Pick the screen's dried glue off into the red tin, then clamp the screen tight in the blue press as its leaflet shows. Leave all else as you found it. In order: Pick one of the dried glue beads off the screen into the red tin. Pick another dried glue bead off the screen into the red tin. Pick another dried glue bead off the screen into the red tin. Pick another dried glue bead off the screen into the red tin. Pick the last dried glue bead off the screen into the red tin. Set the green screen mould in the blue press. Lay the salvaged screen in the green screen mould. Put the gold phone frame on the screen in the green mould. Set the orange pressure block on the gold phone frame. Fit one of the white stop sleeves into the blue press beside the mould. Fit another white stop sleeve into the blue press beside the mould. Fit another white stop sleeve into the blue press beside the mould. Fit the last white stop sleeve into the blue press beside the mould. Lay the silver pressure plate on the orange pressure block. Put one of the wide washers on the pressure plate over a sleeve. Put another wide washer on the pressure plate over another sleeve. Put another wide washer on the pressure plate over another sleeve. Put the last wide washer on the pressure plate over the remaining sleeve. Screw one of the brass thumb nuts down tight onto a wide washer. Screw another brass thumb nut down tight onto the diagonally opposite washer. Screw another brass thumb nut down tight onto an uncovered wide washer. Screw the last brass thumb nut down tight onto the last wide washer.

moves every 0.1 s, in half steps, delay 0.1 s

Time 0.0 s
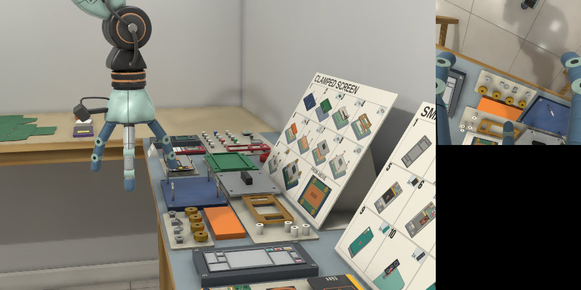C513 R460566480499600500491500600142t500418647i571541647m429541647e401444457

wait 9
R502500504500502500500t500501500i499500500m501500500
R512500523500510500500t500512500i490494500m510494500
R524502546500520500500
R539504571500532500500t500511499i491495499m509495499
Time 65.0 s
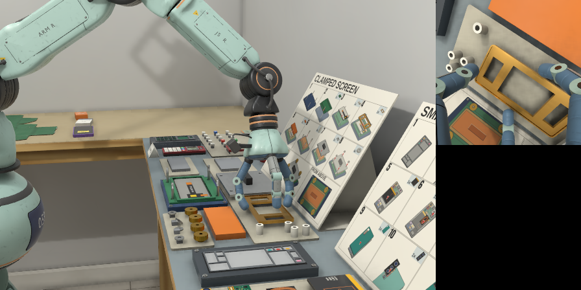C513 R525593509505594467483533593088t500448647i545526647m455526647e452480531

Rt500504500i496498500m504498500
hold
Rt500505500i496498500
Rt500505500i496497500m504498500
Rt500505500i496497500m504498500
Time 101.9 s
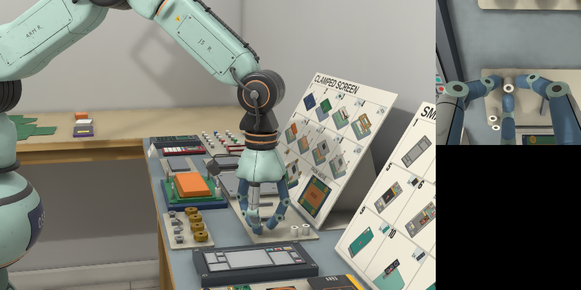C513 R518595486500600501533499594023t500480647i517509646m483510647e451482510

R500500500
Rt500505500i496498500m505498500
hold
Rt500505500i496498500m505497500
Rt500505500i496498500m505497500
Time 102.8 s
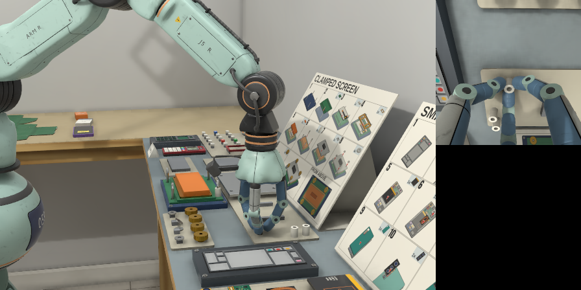C513 R518595486500600501533499594010t500488648i512507648m489506648e452482510

Ri492495495
Rt500505497i493496496
hold
hold
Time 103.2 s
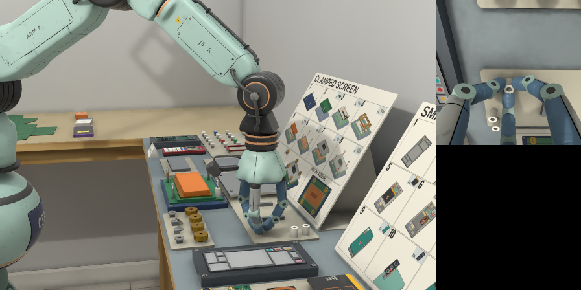C513 R518596486500600501533499594009t500488647i512507646m490506646e452482510

R500484500
R498468506
R490462531
R479464561
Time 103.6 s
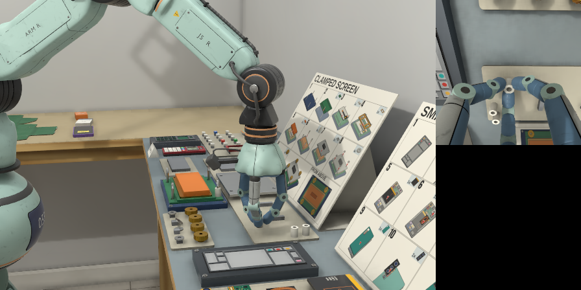C513 R518591487500600501533499594009t500488646i512507646m490506646e450480510

R473472584
R469482594
R468488598
R468488598
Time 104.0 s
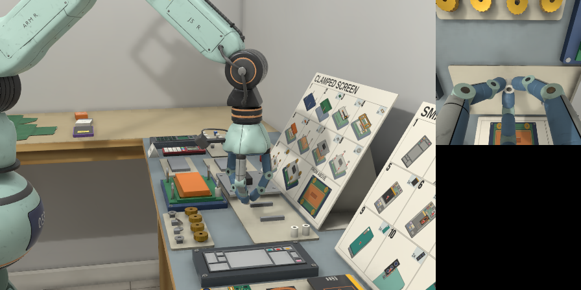C513 R512586505500600500533499594009t500488646i512507646m490506646e445472519

R468488598
R468488598500500500500
R468488598
R468486598
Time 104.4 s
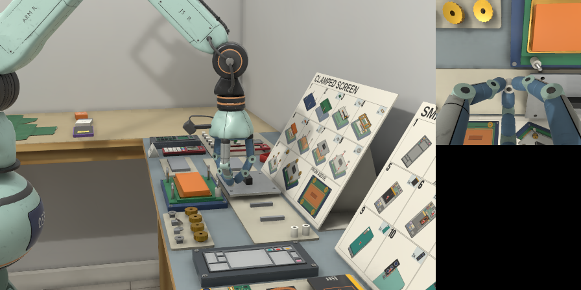C513 R505584527500600500533500594009t500488646i512507646m490506646e439465529

R468486598
R468488598
R468490596i493495496m506498497
R470488596
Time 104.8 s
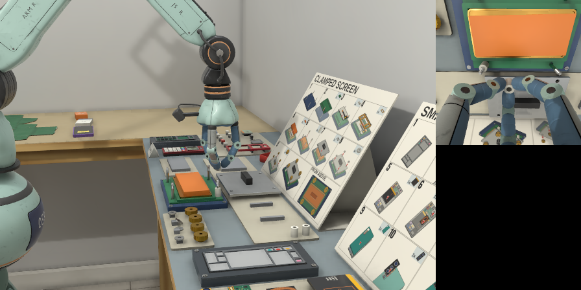C513 R498581548500600500533500594009t500488646i512507646m490506646e434461537

R474498580
R479508561
R490514531
R497514510
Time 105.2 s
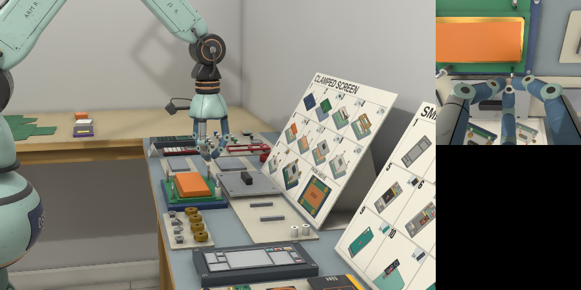C513 R493581564500600500533500594009t500488646i512506646m490506646e431460544

R500510500
hold
hold
hold
R502500500500502502500
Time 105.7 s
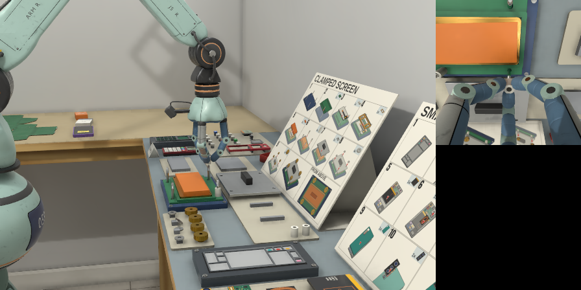C513 R493583564500600500533500594009t500488646i512506646m490506646e432460545

R504502500
hold
R502504500
R500508500
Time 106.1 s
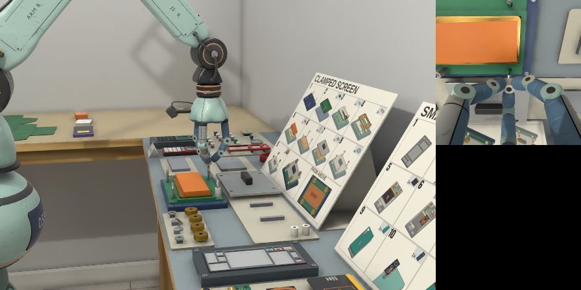C513 R493583564499600500534500594009t500488646i512506646m490506646e432461545

R500512500
hold
hold
hold
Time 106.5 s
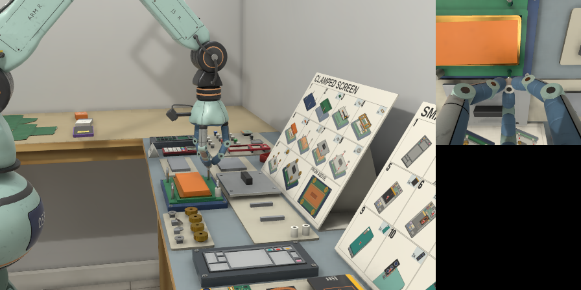C513 R493585564499600500534500594009t500488646i512506646m490506646e433462545

R500520500
R500538500
R502538500
R500528500t500504498i495497497m504498498
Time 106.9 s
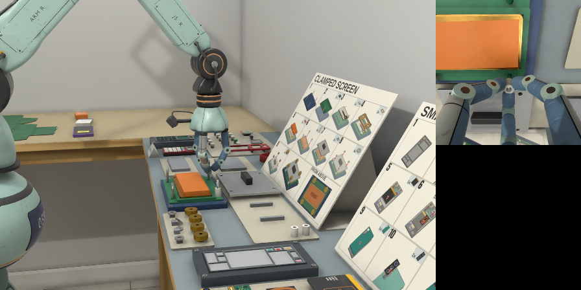C513 R493590564499600500534500594009t500488646i512506646m490506646e435464546

R500514500t500501499i498499499m501499499
Rt500499500i501501500m499501500
Rt500497500i503501500m497502500
Rt500497500i503501500
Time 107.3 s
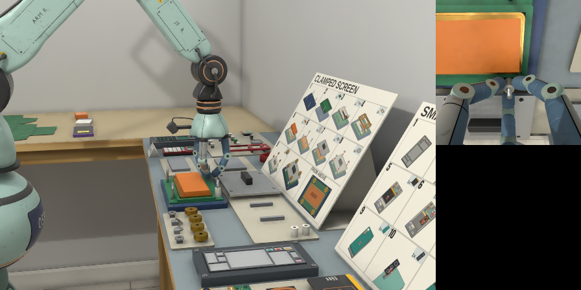C513 R493592564499600500534500594011t500487646i513507647m489507646e437466547

Ri502501500
R500496500t500498500i500501500m498501500
R500476500
R500450498
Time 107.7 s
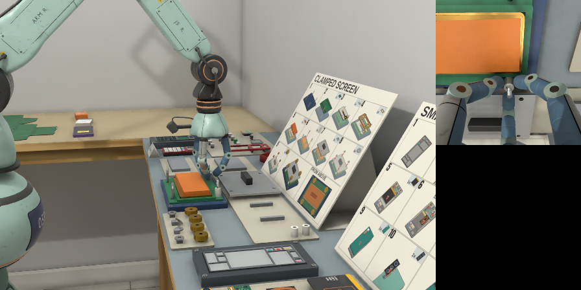C513 R493592564499600500534500594017t500484646i515508646m486508646e437465546

R507426487500496500500
R514422469500488500500t500497500i502501500m497502500
R529452440500478500500
R543488415500470500500
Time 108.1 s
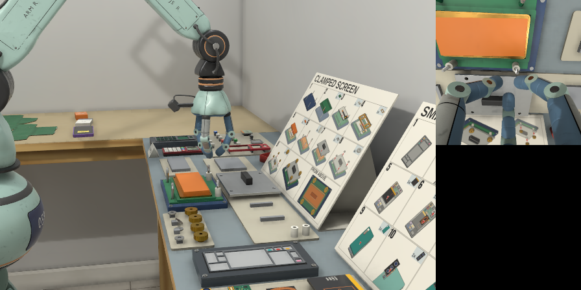C513 R495577559500600500528500596020t500482646i515509646m485509646e431459543

R550508406500466502500
R552514406500466500500
R550514404500466500500
R548514403500464500500
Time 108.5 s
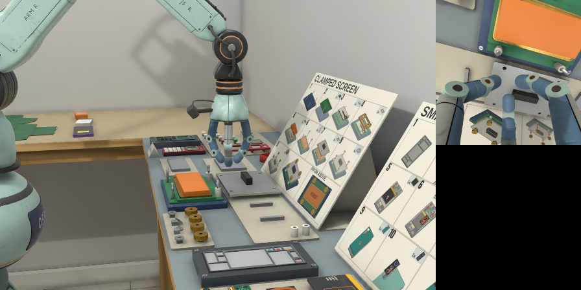C513 R506578539499600501503499600023t500480646i517510647m483510646e436463536

R550514404498464498500
R550512406498466498500
R548512405498466500500
R548512405500464500500
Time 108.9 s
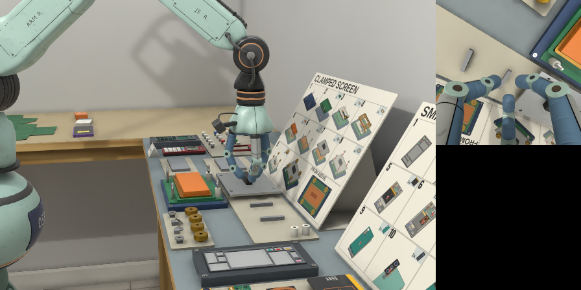C513 R517581518499600501477499597023t500480646i517510647m483510646e444470527

R550514406500464498500
R550514404500466498500
R548514405500466498500
R545512409498466498500
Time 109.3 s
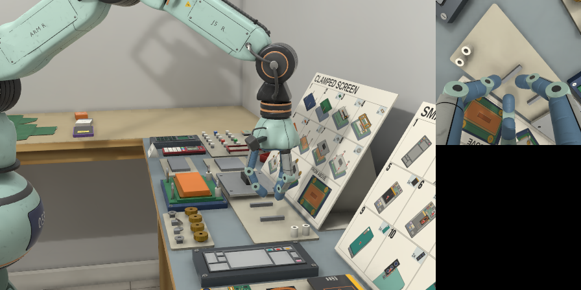C513 R527584498499600502453498588023t500480646i517510647m483510646e452480517

R538510427498472498500
R526508448498482500500
R514504473500490500500
hold
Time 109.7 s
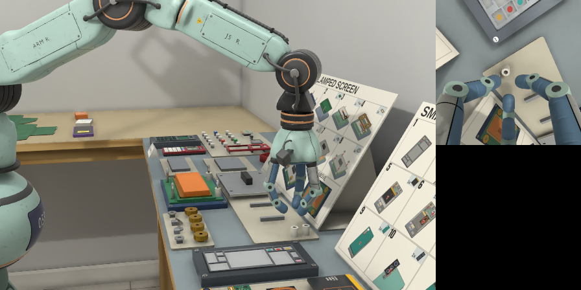C513 R535586484499600501438498578023t500480646i517510647m483510646e457492509

hold
hold
hold
hold
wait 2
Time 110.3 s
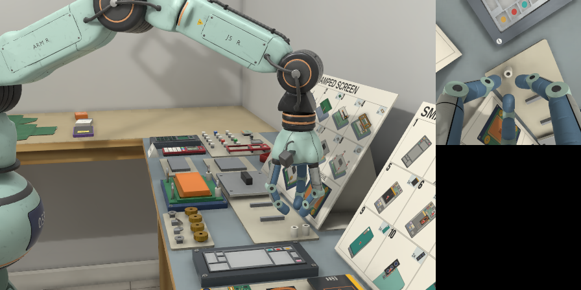C513 R535586484499600501437498578023t500480646i517510647m483510646e457493508

R498524498498500500500
R498546496
R498548498
R500536498500500498500
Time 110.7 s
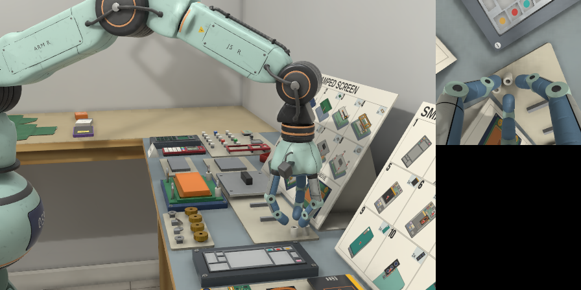C513 R534592483499600500437499578023t500480646i517510647m483510646e458495508

R500522500
hold
hold
Rt500505500i496498500m504497500
hold
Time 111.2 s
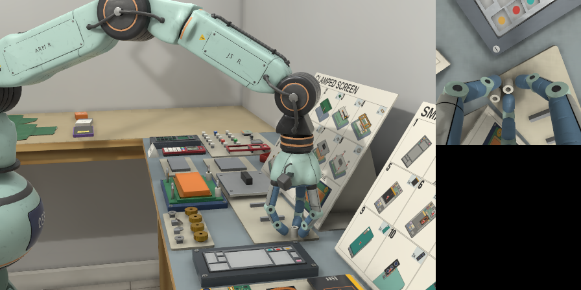C513 R534596483500600500437500578023t500480646i517510647m483510646e459497507

Ri496498500
Rt500505500i496497500m504498500
Ri496497500m504498500
Rt500505500i495497500m504498500
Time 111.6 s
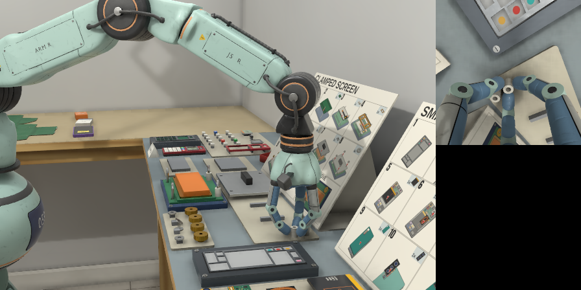C513 R534596483500600500437500578013t500486646i513507647m487507646e459497507

Rt500501499i498499499m502499499
Rt500504497i494496496m506497496
Rt500506497i492495495m507496496
hold
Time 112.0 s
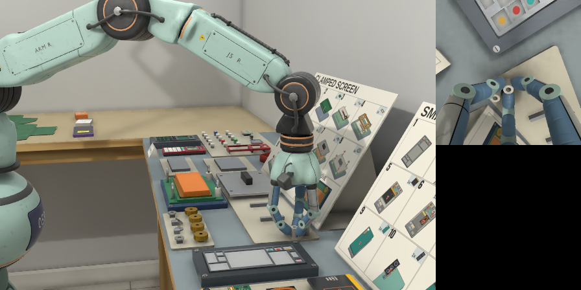C513 R534596483500600500437500578010t500487647i511507647m489507647e459497507

Ri493496496m505496497
hold
Rt500505497
R500496500
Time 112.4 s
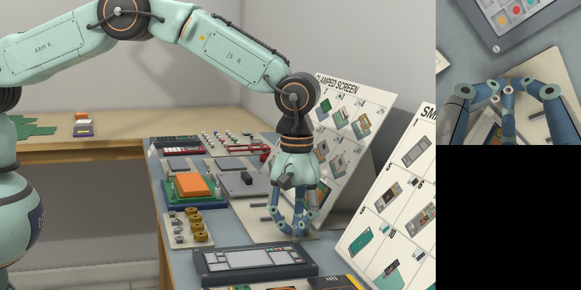C513 R534596483500600500437500578009t500488647i511506647m489506646e459497507

R498484502
R492470505
R466470527
R438476549
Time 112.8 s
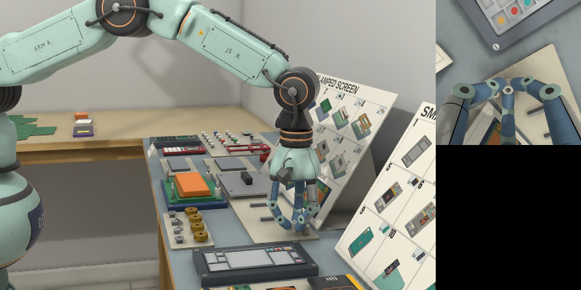C513 R534592484500600500437500578009t500487646i510506646m489506646e458494508

R419480562i495495497m506497497
R415482565
R415482565
R415482563
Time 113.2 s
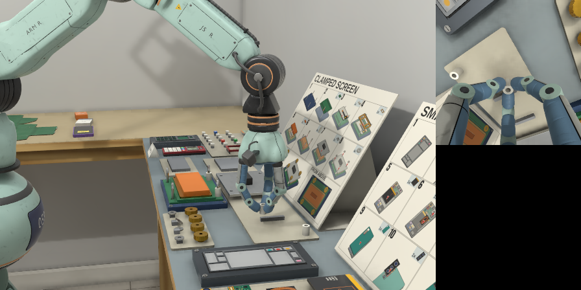C513 R518588496501600500437500578009t500487646i511506646m489506646e448476515

R415482565
R415484565
R415484565
R415484565
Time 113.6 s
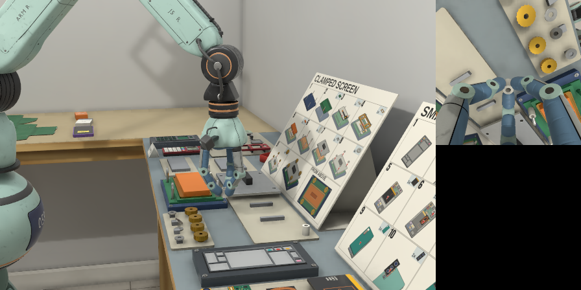C513 R499584510501600500437501578009t500487646i511506647m489506646e436463523

R415482565
R417484564
R429492555
R444502544
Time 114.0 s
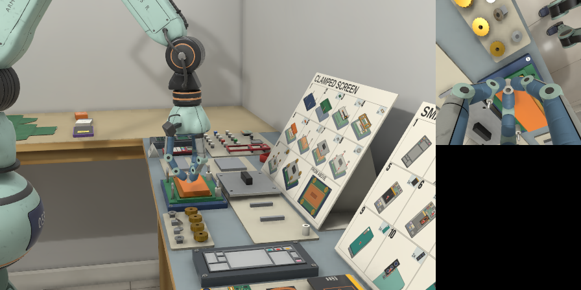C513 R481580524501600500437501578009t500487646i511506647m489506646e423453529

R470512524
R491516507
hold
hold
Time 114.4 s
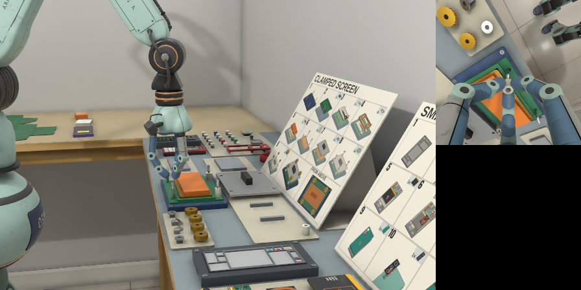C513 R473582530500600500437500578009t500487646i511506647m489506646e419451531

R500500500
hold
hold
R500500498m505496497
hold
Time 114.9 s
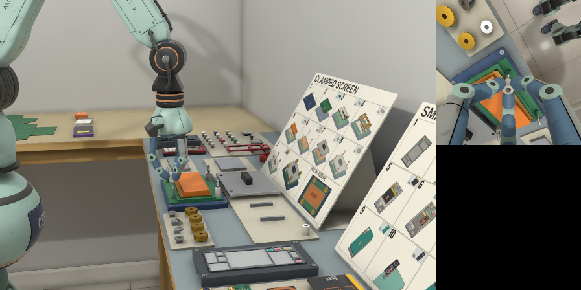C513 R473583530500600500437500578009t500487646i511506647m489506646e420451531

R500502498
R500504500
R500510500
R500512500
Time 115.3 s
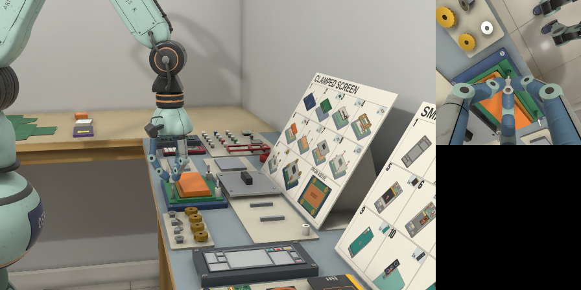C513 R473583529500600500437500578009t500487646i511506647m489506646e420451531

R500508500
hold
hold
R498520500
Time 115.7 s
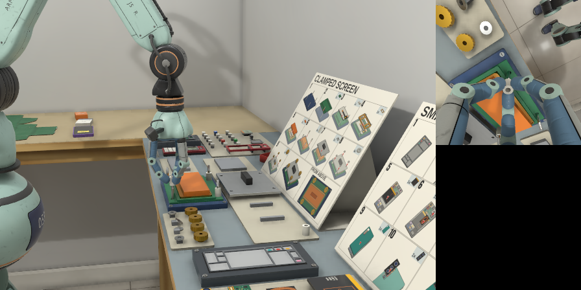C513 R473585529500600500437500578009t500487646i511506647m489506646e421452531

R496538500
R498538500
R498528498t500504499i496497498m503497499
R498514498t500501499i499499499m501499499
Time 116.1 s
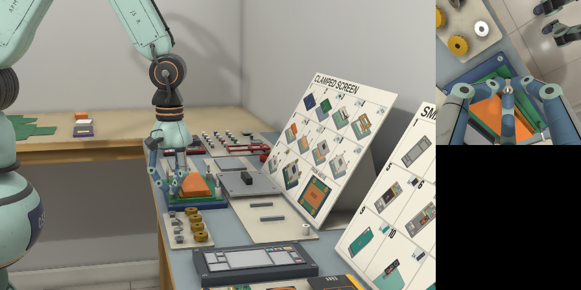C513 R473591529500600500437500578009t500487646i511506646m489506646e426455531

R498504500t500499500i501501500m499501500
Rt500497500i503501500m498502500
Ri503501500
hold
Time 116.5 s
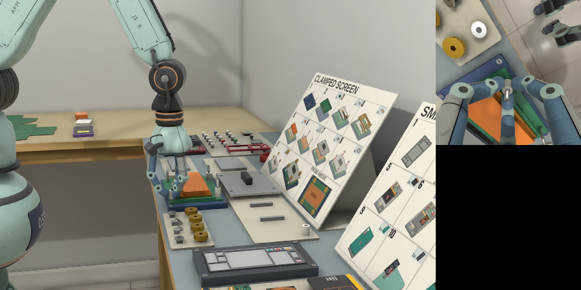C513 R473592529500600500437500578013t500485647i512507646m487507646e427456531

R500496500i502501500
R500476500
R504452496500504502500t500499500i501501500m500501500
R523440484500516502500
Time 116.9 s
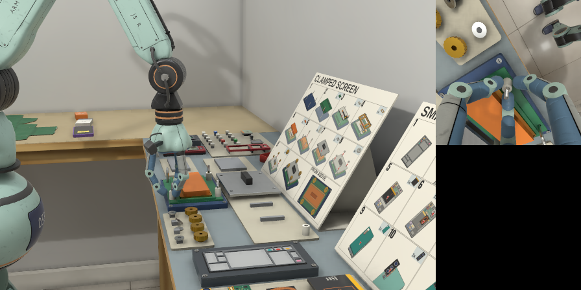C513 R473590529500600500437500578016t500484647i514508646m486508647e425454531

R547442470500532500500t500496500i503502500m497502500
R570466455500548500500t500497500
R585494444500558500500
R589510441500560500500
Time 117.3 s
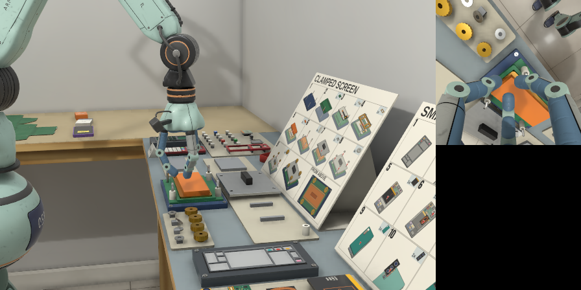C513 R482579523499600500456499590021t500481647i516509646m484509647e423453529

R591512441500562500500
R589510441498562500500
R589510441498562498500
R587510441498562498500
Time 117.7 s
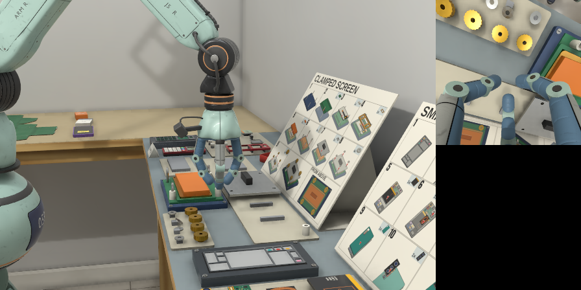C513 R501581510498600501501499600023t500480647i517510646m483510647e437463523

R589510441500562498500
R589510443500560498500
R589510443498562500500
R587508443498562500500
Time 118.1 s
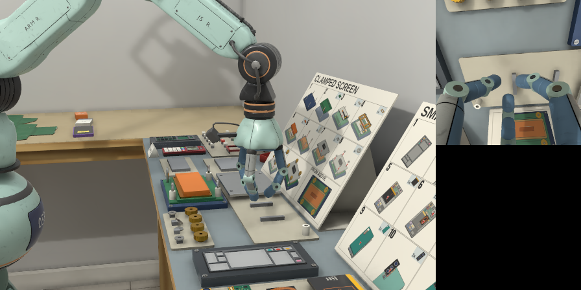C513 R521584498499600501546500589023t500480647i517510646m483510647e449477516

R585508444498558498500
R570506455500546498500
R549506470500532498500
R525502484498518496500
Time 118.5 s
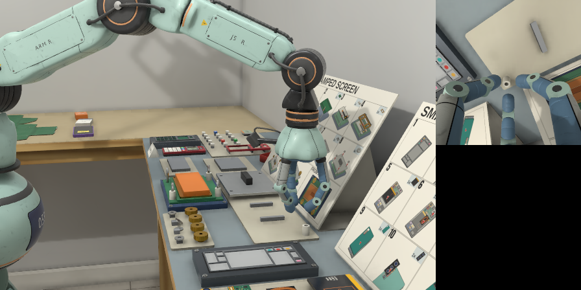C513 R538586486498600501578501563023t500480647i517510646m483510647e459497509

R508500495
hold
R500500500500500500500
hold
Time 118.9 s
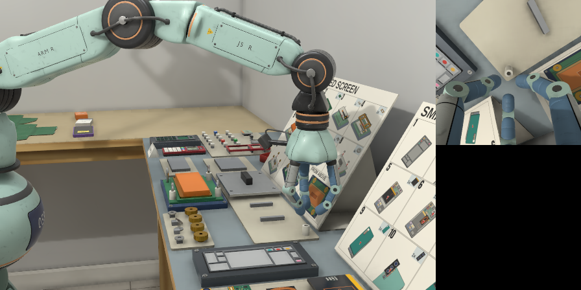C513 R541586484500600500583500556023t500480647i517510646m483510647e461501508

hold
R496522502
R494544504500498500500
R496548504
